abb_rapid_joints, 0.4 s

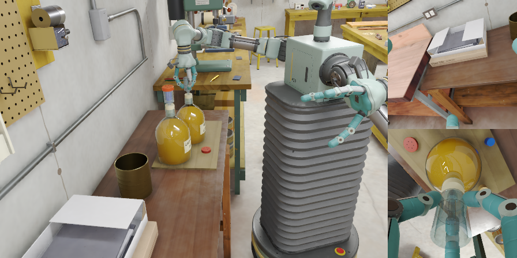R joints 100 34 -81 84 -131 134 -91, 542 -200 286, -2 1 -100, 7 -100 -1, 29, tips 0 -23 146, 19 11 145, -19 11 146. L joints -9 57 77 131 -126 102 -111, 344 515 416, 97 -6 -25, -5 -100 7, 142, tips 0 82 147, 71 -41 147, -71 -41 147. Torso joints 343. Base. Camera 788 1138 740, -17 -88 -45, -97 22 -6
T_ROB_R: MoveAbsJ [99.9,33.8,-80.7,84.2,-131.4,133.6,-91.1], vmax, fine, tool0;
T_ROB_R: g_MoveTo 29.3;
T_ROB_R: Set_thumb [0.0,-23.0,145.6];
T_ROB_R: Set_index [19.2,11.3,145.4];
T_ROB_R: Set_middle [-19.5,11.3,145.7];
T_ROB_L: MoveAbsJ [-9.3,56.8,77.5,130.7,-125.9,102.3,-110.8], vmax, fine, tool0;
T_ROB_L: g_MoveTo 142.1;
T_ROB_L: Set_thumb [0.0,82.0,146.6];
T_ROB_L: Set_index [71.1,-41.0,146.5];
T_ROB_L: Set_middle [-71.1,-41.0,146.5];
Set_torso [342.8];
Set_base [0.0,0.0,0.0];

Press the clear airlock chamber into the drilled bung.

T_ROB_R: MoveAbsJ [98.4,34.2,-80.3,85.1,-131.6,132.4,-90.1], vmax, fine, tool0;
T_ROB_R: g_MoveTo 14.7;
T_ROB_R: Set_thumb [0.0,-0.8,134.4];
T_ROB_R: Set_index [-5.9,-3.5,130.3];
T_ROB_R: Set_middle [6.8,-5.3,128.7];
